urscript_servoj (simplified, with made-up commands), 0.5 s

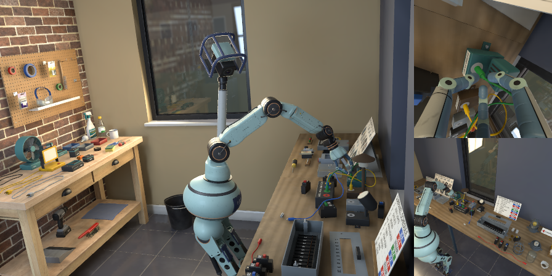R joints -25 44 78 -41 31 69, 662 229 84, 52 -8 -85, 83 -20 52, 19, tips 0 -17 147, 16 10 147, -15 9 147. Torso joints 289. Base. Camera 695 -1974 908, -35 90 -26, 94 34 -10
servoj([-0.4299, 0.7648, 1.3625, -0.7149, 0.5356, 1.1967])
rq_move(221)
set_thumb([0.000, -0.017, 0.147])
set_index([0.016, 0.010, 0.147])
set_middle([-0.015, 0.009, 0.147])
set_torso([0.289])
set_base([0.000, 0.000, 0.0000])

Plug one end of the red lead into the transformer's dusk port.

servoj([-0.4777, 0.5875, 1.4898, -0.6865, 0.6025, 1.1920])
rq_move(223)
set_thumb([0.000, -0.016, 0.147])
set_index([0.014, 0.008, 0.147])
